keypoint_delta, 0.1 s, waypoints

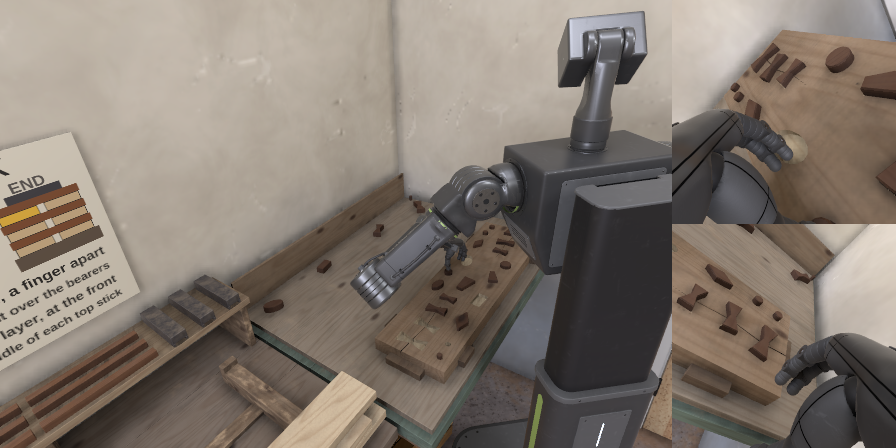R 649 684 1109, -3 100 4, -57 -5 82, 50, tips 13 8 104, 20 70 105, 5 71 106, -9 34 56, -18 33 50. L 293 755 1064, 4 100 3, -76 5 -65, 51, tips 12 -7 104, 20 -71 105, 5 -70 105, -9 -34 55, -19 -34 49. Base. Camera 837, -5 47 88, 99 11 0

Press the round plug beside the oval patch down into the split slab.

R500500500500500500500500500t500501501i500500500m500500500r500500500l500500500 L496510498507502507501498501t501500501i500500500m500500500r500500500l500500499 B499500500
